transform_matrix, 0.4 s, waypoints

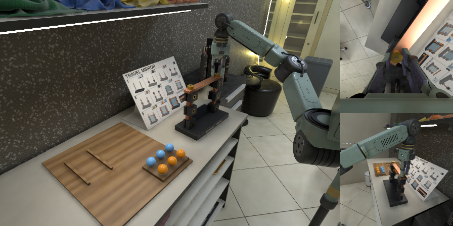R 717 -301 255, 0 1 -100, 88 48 1, 27. Base. Camera 295 705 625, 50 -71 -50, -81 -59 1
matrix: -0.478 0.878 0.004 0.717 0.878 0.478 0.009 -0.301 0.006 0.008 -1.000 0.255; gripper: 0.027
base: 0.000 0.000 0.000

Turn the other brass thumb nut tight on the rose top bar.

matrix: 0.303 0.953 0.010 0.717 0.953 -0.303 0.002 -0.300 0.005 0.008 -1.000 0.255; gripper: 0.012
